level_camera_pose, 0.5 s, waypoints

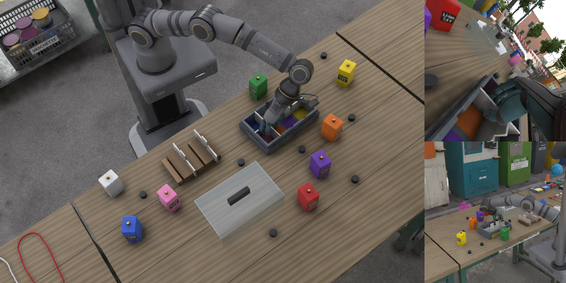R 61 1242 783, -7 100 3, -78 -4 -62, 18, tips 12 24 104, 20 55 105, 6 55 105. Base. Camera 1285, -9 85 51, 99 10 0
R515810446493600503422496438018t500500500i500500500m500500500 B500500500

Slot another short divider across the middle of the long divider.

R515798446493600503422496438019
